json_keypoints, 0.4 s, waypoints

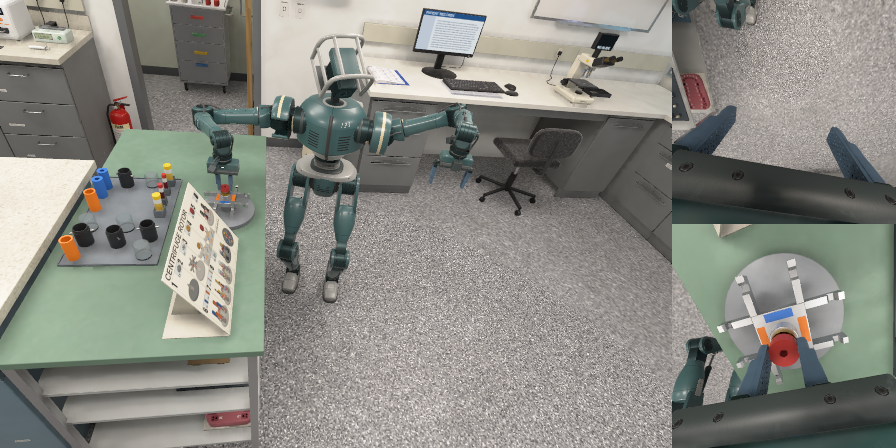R 387 -366 133, 0 0 -100, 14 -99 0, 32. L 335 474 284, 0 0 -100, 0 100 0, 110. Base. Camera 1546 64 1034, -76 1 -65, -9 99 13
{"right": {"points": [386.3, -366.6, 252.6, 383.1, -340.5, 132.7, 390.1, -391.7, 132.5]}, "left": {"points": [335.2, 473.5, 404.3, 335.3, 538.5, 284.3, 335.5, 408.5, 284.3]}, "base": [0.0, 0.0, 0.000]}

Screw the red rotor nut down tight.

{"right": {"points": [386.2, -367.3, 252.5, 398.8, -353.0, 132.4, 372.8, -382.7, 132.6]}, "left": {"points": [335.2, 473.1, 404.5, 335.2, 538.2, 284.5, 335.4, 408.2, 284.5]}, "base": [0.1, 0.0, 0.000]}
